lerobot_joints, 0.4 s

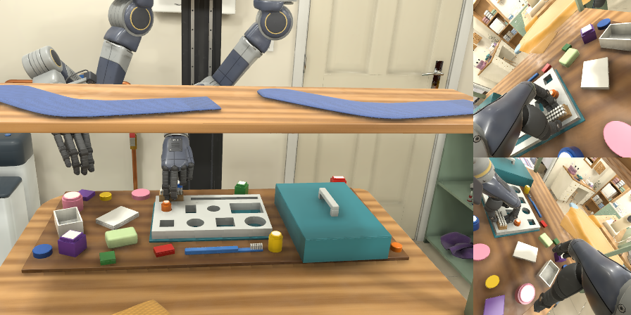R joints 54 28 -30 101 45 -98 -42, 458 -309 151, 0 0 -100, 82 58 0, 96, tips 15 -12 123, 21 106 124, 4 106 125, -13 107 122, -28 104 102. L joints 86 -40 -109 83 -54 -63 27, 439 -95 56, 0 1 -100, -100 -2 0, 19, tips 15 -27 124, 24 -61 125, 7 -61 126, -10 -43 56, -22 -42 51. Torso joints 688. Base. Camera 1468 -67 541, -93 12 -35, 11 99 4
{"right_j1.pos": 54.4, "right_j2.pos": 27.8, "right_j3.pos": -30.2, "right_j4.pos": 100.7, "right_j5.pos": 45.4, "right_j6.pos": -98.5, "right_j7.pos": -42.2, "right_grip.pos": 100, "right_thumb_x.pos": 15.0, "right_thumb_y.pos": -12.1, "right_thumb_z.pos": 123.1, "right_index_x.pos": 21.1, "right_index_y.pos": 105.7, "right_index_z.pos": 124.2, "right_middle_x.pos": 4.0, "right_middle_y.pos": 106.3, "right_middle_z.pos": 125.3, "right_ring_x.pos": -12.5, "right_ring_y.pos": 106.7, "right_ring_z.pos": 121.6, "right_little_x.pos": -28.1, "right_little_y.pos": 104.4, "right_little_z.pos": 102.2, "left_j1.pos": 85.8, "left_j2.pos": -39.9, "left_j3.pos": -109.0, "left_j4.pos": 82.9, "left_j5.pos": -54.1, "left_j6.pos": -63.2, "left_j7.pos": 27.2, "left_grip.pos": 20, "left_thumb_x.pos": 15.0, "left_thumb_y.pos": -26.8, "left_thumb_z.pos": 124.3, "left_index_x.pos": 24.3, "left_index_y.pos": -60.5, "left_index_z.pos": 125.3, "left_middle_x.pos": 7.0, "left_middle_y.pos": -60.9, "left_middle_z.pos": 125.5, "left_ring_x.pos": -9.8, "left_ring_y.pos": -43.2, "left_ring_z.pos": 55.7, "left_little_x.pos": -21.9, "left_little_y.pos": -41.5, "left_little_z.pos": 51.4, "t1.pos": 688.4, "forward.pos": 0.0, "left.pos": 0.0, "turn_left.pos": 0.0}

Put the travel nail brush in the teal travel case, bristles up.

{"right_j1.pos": 54.4, "right_j2.pos": 27.8, "right_j3.pos": -30.2, "right_j4.pos": 100.7, "right_j5.pos": 45.4, "right_j6.pos": -98.5, "right_j7.pos": -42.2, "right_grip.pos": 100, "right_thumb_x.pos": 14.9, "right_thumb_y.pos": -12.0, "right_thumb_z.pos": 123.1, "right_index_x.pos": 21.1, "right_index_y.pos": 105.6, "right_index_z.pos": 124.3, "right_middle_x.pos": 3.9, "right_middle_y.pos": 106.3, "right_middle_z.pos": 125.3, "right_ring_x.pos": -12.6, "right_ring_y.pos": 106.7, "right_ring_z.pos": 121.6, "right_little_x.pos": -28.2, "right_little_y.pos": 104.3, "right_little_z.pos": 102.2, "left_j1.pos": 85.8, "left_j2.pos": -39.6, "left_j3.pos": -108.7, "left_j4.pos": 82.5, "left_j5.pos": -54.0, "left_j6.pos": -62.7, "left_j7.pos": 27.4, "left_grip.pos": 27, "left_thumb_x.pos": 15.1, "left_thumb_y.pos": -22.5, "left_thumb_z.pos": 124.4, "left_index_x.pos": 24.4, "left_index_y.pos": -64.8, "left_index_z.pos": 125.6, "left_middle_x.pos": 6.8, "left_middle_y.pos": -65.1, "left_middle_z.pos": 125.7, "left_ring_x.pos": -9.9, "left_ring_y.pos": -42.7, "left_ring_z.pos": 55.9, "left_little_x.pos": -21.4, "left_little_y.pos": -41.0, "left_little_z.pos": 51.8, "t1.pos": 688.4, "forward.pos": 0.1, "left.pos": 0.1, "turn_left.pos": 0.0}
